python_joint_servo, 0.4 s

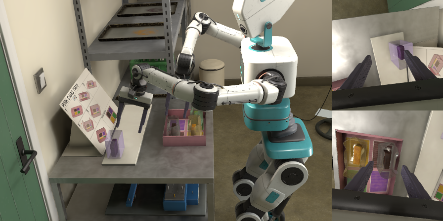R joints 118 2 -109 92 -75 71 -5, 445 52 131, 21 1 -98, 98 0 21, 72. L joints 103 37 -95 76 89 -82 -51, 625 234 171, 30 0 -95, 95 -1 30, 84. Torso joints 322. Base. Camera 279 1680 1003, 11 -88 -46, -99 -9 -7
right.servo_j([2.051, 0.034, -1.907, 1.607, -1.300, 1.239, -0.088])
right.gripper.move(0.072)
left.servo_j([1.806, 0.639, -1.656, 1.329, 1.547, -1.431, -0.890])
left.gripper.move(0.084)
torso.move(0.322)
base.move(0.000, 0.000, 0.000)

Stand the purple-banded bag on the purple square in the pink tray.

right.servo_j([2.127, 0.286, -1.907, 1.805, -1.289, 1.274, -0.153])
left.servo_j([1.740, 0.349, -1.666, 0.849, 1.564, -1.372, -1.077])
